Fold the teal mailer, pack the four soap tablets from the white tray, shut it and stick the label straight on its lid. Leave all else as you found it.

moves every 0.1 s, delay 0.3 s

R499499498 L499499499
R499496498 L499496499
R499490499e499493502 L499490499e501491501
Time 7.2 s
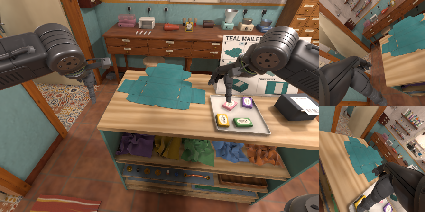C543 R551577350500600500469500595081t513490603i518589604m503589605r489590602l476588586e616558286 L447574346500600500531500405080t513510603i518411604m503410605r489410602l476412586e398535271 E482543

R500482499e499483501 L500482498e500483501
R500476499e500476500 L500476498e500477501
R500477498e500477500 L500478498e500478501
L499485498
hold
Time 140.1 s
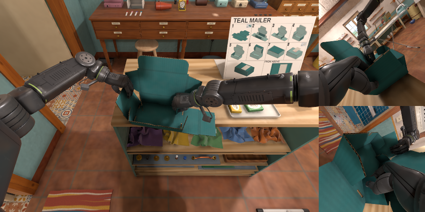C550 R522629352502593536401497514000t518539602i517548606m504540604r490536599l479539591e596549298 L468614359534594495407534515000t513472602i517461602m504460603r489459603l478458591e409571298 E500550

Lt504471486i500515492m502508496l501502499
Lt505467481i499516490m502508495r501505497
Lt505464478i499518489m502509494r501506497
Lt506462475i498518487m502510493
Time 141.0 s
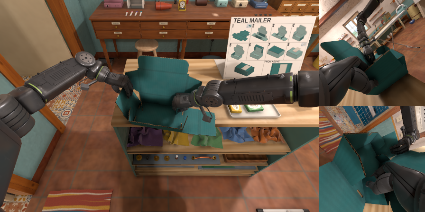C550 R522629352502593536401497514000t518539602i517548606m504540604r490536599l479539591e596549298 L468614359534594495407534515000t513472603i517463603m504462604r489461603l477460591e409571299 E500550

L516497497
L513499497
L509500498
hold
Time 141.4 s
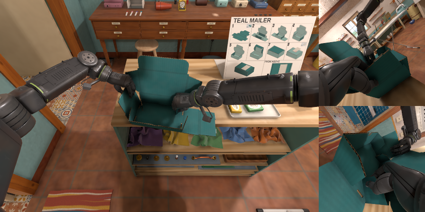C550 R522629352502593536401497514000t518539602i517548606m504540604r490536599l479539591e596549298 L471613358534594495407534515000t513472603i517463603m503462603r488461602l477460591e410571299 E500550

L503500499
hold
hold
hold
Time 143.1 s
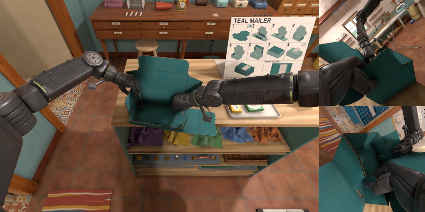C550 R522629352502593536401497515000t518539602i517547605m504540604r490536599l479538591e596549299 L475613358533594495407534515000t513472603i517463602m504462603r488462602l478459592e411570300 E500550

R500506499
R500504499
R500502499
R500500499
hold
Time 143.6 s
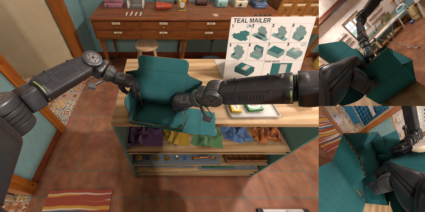C550 R522629352502593536401497515000t518539602i517547605m504540604r490536599l479539591e596549298 L475613358533594495407534516000t513472602i517463602m504462603r488462602l478459592e411570300 E500550

hold
R499501499
hold
hold
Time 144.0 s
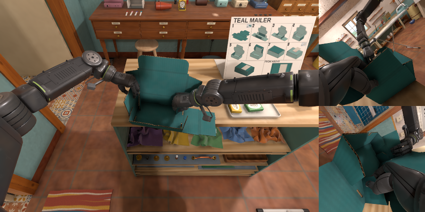C550 R522628352503593536401497515000t519539602i517548606m504540604r490536599l479539591e596549298 L475613358533594495407534516000t513472602i517463603m504462603r488462602l478459592e411570299 E500550

hold
L503503499
L504503499t505463477i498518488m501509495r503507496l500503499
L505504499
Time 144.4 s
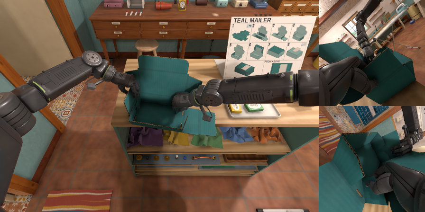C550 R522628352503593536401497515000t519539602i517548606m504540604r490536599l479538591e596549298 L475613358533594495407534516000t513472602i517463603m504462603r488462602l478459592e410570299 E500550

L504505499
L503505499
L503506499
hold
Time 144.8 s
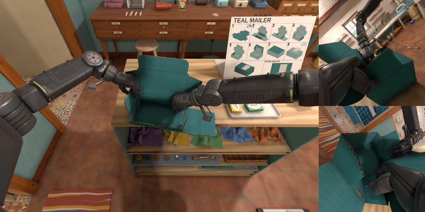C550 R522628352503593536401497515000t519539602i517548606m504540604r490536599l479538591e596549298 L475613357533594495407534516000t513472602i517463603m503462604r488462602l477460592e411570299 E500550

hold
hold
Rt500529481i499479490m500492495
Rt500511495i500493497m500497498l499500500 Lm501509494r504508496l502504498
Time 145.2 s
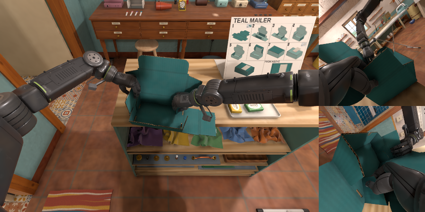C550 R522628352503593536401497515000t519539602i517548606m504540604r490536599l479538591e596549298 L476613358533594495407534516000t513472602i517463603m503462604r488462602l477460592e411570300 E500550

Rt500499500i500501500m500501500r500501500l500501500
Ri500501500m501502500r500502500l500502500
Rt500499499i500502500m500502500r500503500l500502500 Lr499503497
Rt500499499i500502500m500502500r499503500l499503500
Rt499495500i500505500m500507501r499508501l499507500
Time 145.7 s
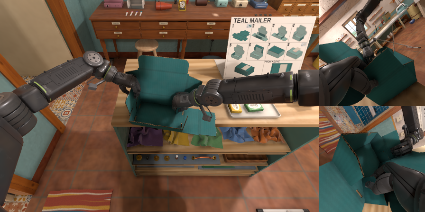C550 R522628352503593536401497515000t519537603i517549606m504541604r490536599l479539591e596549298 L476613358533594495407534516000t513472602i517463603m504462603r492462602l477460592e411570300 E500550

Rt496487501i500510499m500512500r499513502l498516501
Rt495481502i500514500m500516501r500521503l498518501
Rt496483501i500513500m500517501r500517502l499519501 Lt504466479i498523485m501510494r500502499l500501500
Ri500507500r501512501l500513500 Lt503466479m501510493r500501500l499499501
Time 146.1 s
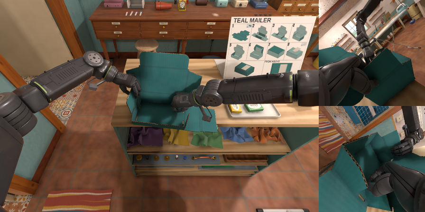C550 R522628352503593535401497515000t519534602i517551606m504544604r490539599l479541591e595549298 L476613357533594495407534516000t514471602i517462603m504462603r490461601l478461591e411570300 E500550

Rt498495500m499506500r500508500
Rr500505500l500503499
hold
hold
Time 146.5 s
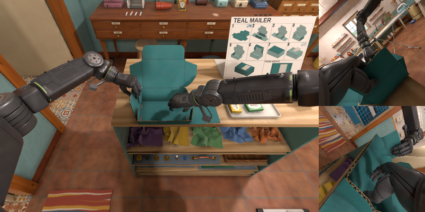C550 R522629352503593535401497514036t514516604i517566606m504563605r489561602l477564592e595549298 L476613357534594495407534515000t515470602i517461604m504462603r490462600l479463591e411570299 E500550

hold
hold
Lt503467480i498524484
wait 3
R499478500
R498456500
R501438500 L500502499
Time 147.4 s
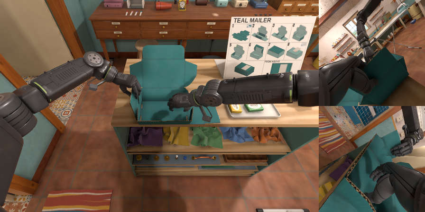C550 R522629352503593535401497514042t513512604i517567605m503566605r489567602l477568591e595549298 L476613357534594495407534515000t514470602i517461604m503462603r490462601l478462591e411570299 E500550

R505435498 L500501499t502467480i498524483r500501500
R505451497 L500500498
R505470497499500500500 L499500497500501500500
R508485495493500501500 L498501494500502500500
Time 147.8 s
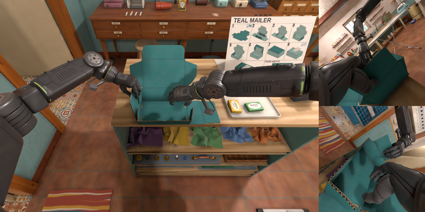C550 R522616352503593536401497515042t513512604i517567605m503566605r489567602l477568591e597544297 L476613357534594495407534515000t514470602i517461604m503462603r490462601l478462591e411570299 E500550

R512492492487501503500 L497501492500503500500
R516494489482501504500e509509494 L497500491500503500500
R518494487479500505500e509510494 L497500490500503500500
R519494487478500506500e508512495 L497499490500503500500i498525482r501504498
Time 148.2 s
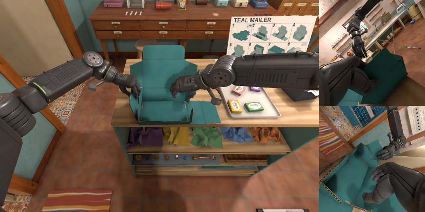C550 R523607351503594534401497515042t512512604i517567605m503566605r489567602l477568591e601539293 L476613357534594494407534515000t514470602i517461604m503462603r490463601l478462591e410570299 E500550

R518494487478500506500 L497499491500503500500
R513495490484500504500 L497499492500503500500
L498499494500503500500
R503498496496500501500
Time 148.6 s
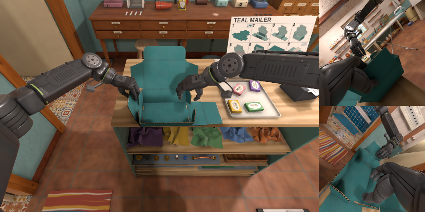C550 R529605347498599512401496516042t512512604i517567605m503566605r489567602l477568591e604542291 L475613354534594493408534518000t514470602i517461604m503463603r490464601l478462591e408571298 E500550

L499499497
hold
R500500499
hold
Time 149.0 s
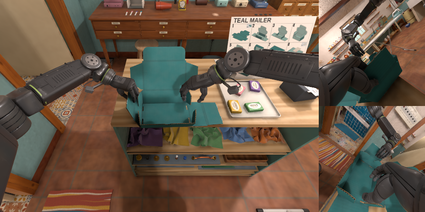C550 R531604345495600501402495517042t512512604i517567605m503566605r489567602l477568591e605544289 L474614352533594492408534521000t515470602i517461604m504463603r491465600l478462591e408571297 E500550

hold
hold
Lt501466480i498526481m501508495r500501500
hold
L500499498
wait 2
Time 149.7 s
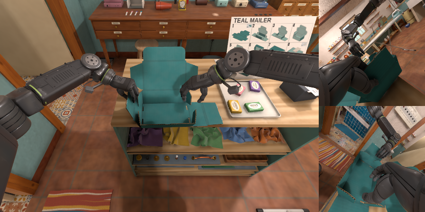C550 R531605345495600501402495517042t512512604i517567605m503566605r489567602l477568591e605545289 L474613352533594492408534521000t514471602i517461604m504463603r490465600l478462591e408571297 E500550

hold
Li498524482r498490504l498495501
Lr497485505l498492501
Lr499487503l497490502
Lr499487502l498487501
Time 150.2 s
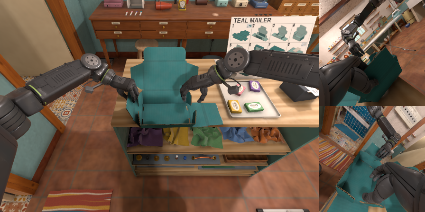C550 R531605345495600501402495517042t512512604i517567605m503566605r489567602l477568591e605545289 L474613352533594492408534521000t514471602i517461604m504463603r490465601l478462591e407571297 E500550

Lr499487501l499487501
Lr498486501l500487500
Ll502486499
Ll502489498
